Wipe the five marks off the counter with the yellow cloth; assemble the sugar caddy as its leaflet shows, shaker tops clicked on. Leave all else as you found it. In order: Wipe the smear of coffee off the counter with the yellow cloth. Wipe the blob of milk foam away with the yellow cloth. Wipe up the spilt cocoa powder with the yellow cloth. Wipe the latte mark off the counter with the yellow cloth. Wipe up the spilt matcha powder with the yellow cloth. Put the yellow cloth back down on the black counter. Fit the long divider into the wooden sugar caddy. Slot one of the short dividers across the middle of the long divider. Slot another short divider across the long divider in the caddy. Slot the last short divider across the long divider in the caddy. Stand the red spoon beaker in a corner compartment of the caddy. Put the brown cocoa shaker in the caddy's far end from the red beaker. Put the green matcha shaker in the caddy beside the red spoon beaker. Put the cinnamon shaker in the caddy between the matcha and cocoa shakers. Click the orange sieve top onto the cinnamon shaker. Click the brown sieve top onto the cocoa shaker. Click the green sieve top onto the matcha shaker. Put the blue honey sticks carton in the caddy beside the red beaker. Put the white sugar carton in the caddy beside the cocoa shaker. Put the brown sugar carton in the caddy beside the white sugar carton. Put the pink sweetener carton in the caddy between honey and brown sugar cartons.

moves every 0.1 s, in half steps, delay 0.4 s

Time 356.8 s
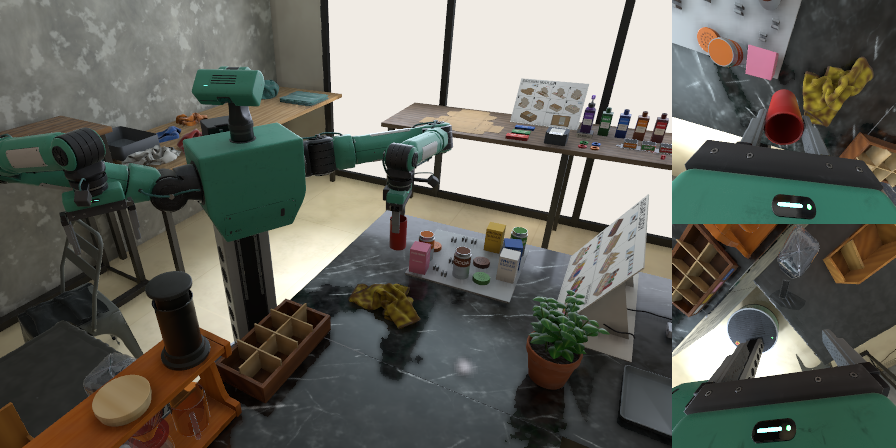C529 R371628465500600500413500450110e293595510 L538670543500600500464500407049e580629627

L425504418500504502500e472488380
L427504418500504502500
L427504418498504500500
L428504416498506500500
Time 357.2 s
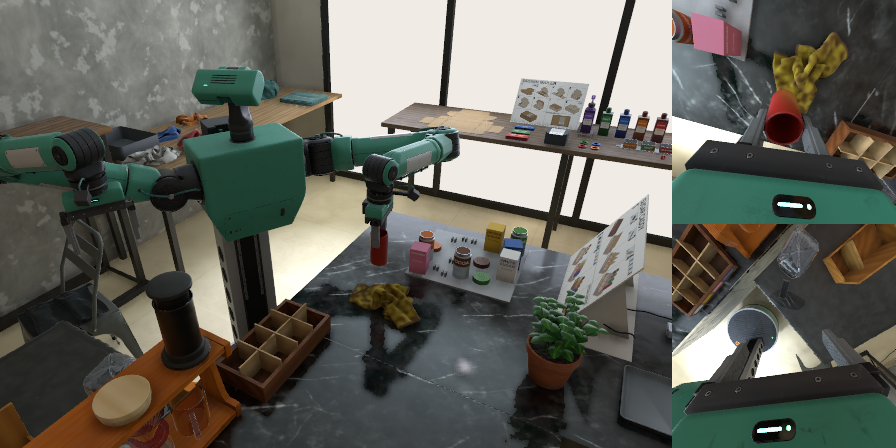C529 R371628465500600500413500450110e293595510 L522671526500600500462501408049e579625601

L426504416
L425506418498504500500
L427506418498504500500e436496406
L427504418498504501500e431496411
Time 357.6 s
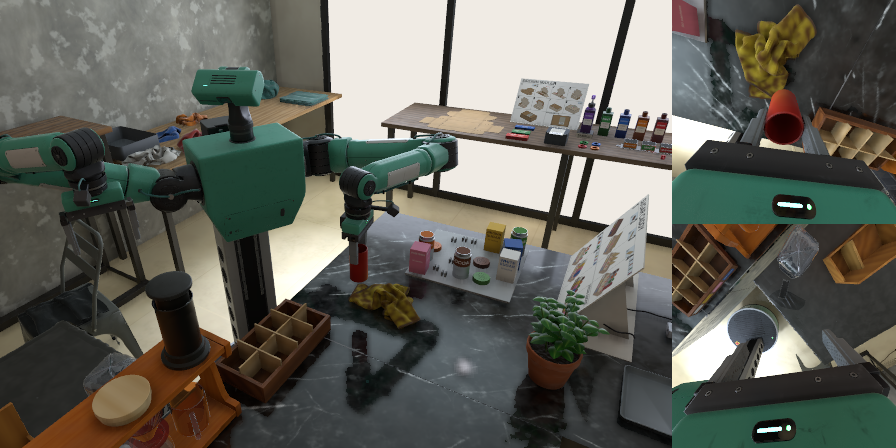C529 R371628465500600500413500450110e293595510 L507672508500600501459501409049e573623577

L427502418500504502500e428498416
L427504418500506502500
L429504419
L427504418498504500500
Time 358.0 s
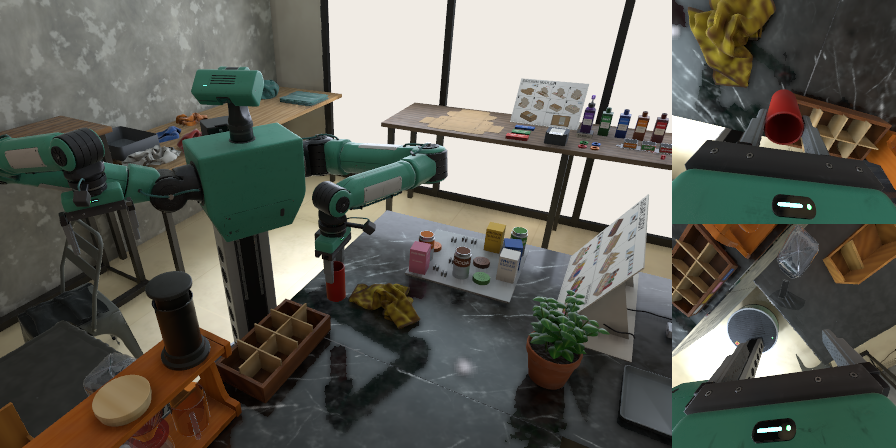C529 R371628464500600500413500450110e293595510 L492674490500600501456501410049e560623556

L427504418498504500500
L427504418498504500500
L428504416498504501500
L430504417498504501500
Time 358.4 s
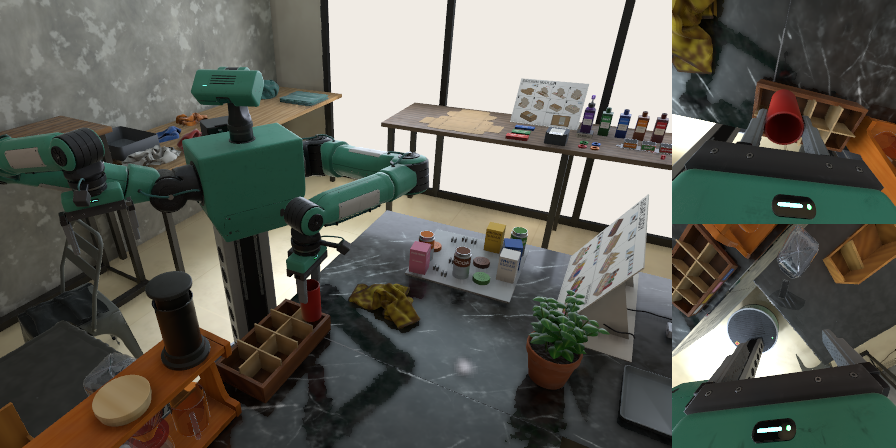C529 R371628464500600500413500450110e293595510 L476675472500600501454501411049e545623539

L433506422498504500500
L444506435498504500500
L460506453
L481502475
